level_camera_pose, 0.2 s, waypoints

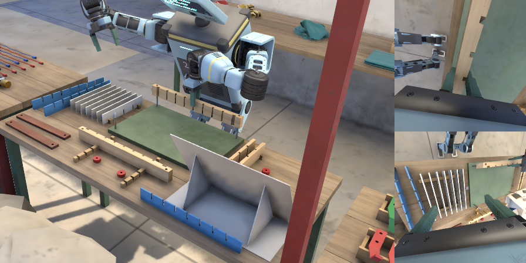R -374 691 1890, 36 90 -25, 80 -43 -42, 110. L 37 861 1696, 0 100 -1, -58 0 -81, 24. Base. Camera 960, 3 51 86, 100 -5 0
R407673723536590475580457458110 L509715674500600499442500419024 B500500500

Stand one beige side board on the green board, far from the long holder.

L509716674500600499442500419000
